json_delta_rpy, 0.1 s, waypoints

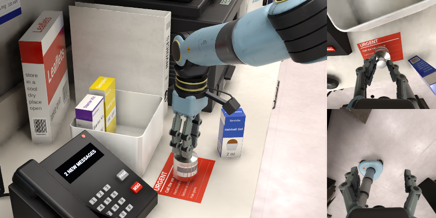R 516 -240 215, 0 0 -100, 0 -100 0, 104. L 263 584 79, 0 0 -100, 60 -80 0, 30. Camera -493 911 634, 82 -29 -49, -32 -95 3

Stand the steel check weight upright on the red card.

{"right": {"position": {"x": -0.7, "y": -0.8, "z": 0.0}, "rotation": {"roll": 0.1, "pitch": 0.0, "yaw": 0.0}}, "left": {"position": {"x": -0.3, "y": -0.5, "z": -2.5}, "rotation": {"roll": 0.0, "pitch": -0.2, "yaw": 0.0}, "grip": 0.18}}
